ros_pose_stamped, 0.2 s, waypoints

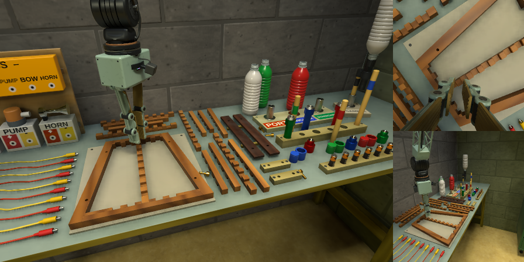R 791 -343 71, -1 0 -100, -76 65 1, 19. Base. Camera 152 -356 429, 84 -23 -50, -27 -96 -2
pose: {position: {x: 0.7906, y: -0.3426, z: 0.0709}, orientation: {x: 0.420, y: -0.908, z: -0.002, w: 0.005}}
gripper: {position: 0.0191}
base: {forward: 0.0000, left: 0.0000, turn_left: 0.000}

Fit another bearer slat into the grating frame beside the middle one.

pose: {position: {x: 0.8167, y: -0.3434, z: 0.0714}, orientation: {x: 0.347, y: -0.938, z: 0.001, w: -0.001}}
base: {forward: 0.0000, left: -0.0001, turn_left: 0.000}
